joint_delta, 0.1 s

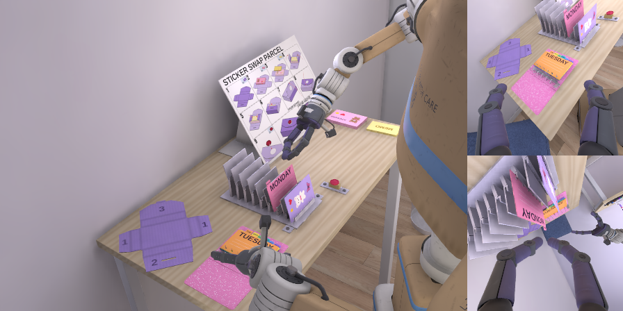R joints -28 67 -3 108 -27 17 -20, 333 -321 148, 52 68 -52, -52 73 45, 7, tips 0 -12 146, 0 12 146. L joints 26 21 -38 91 -53 -21 108, 405 16 121, 27 -75 -60, -96 -18 -21, 126, tips 0 75 146, 0 -74 147. Torso joints 609. Base. Camera 293 706 820, 15 -83 -54, -99 -11 -10

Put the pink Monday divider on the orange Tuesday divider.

R606528419422438566410499t500501500i500500500 B500500500
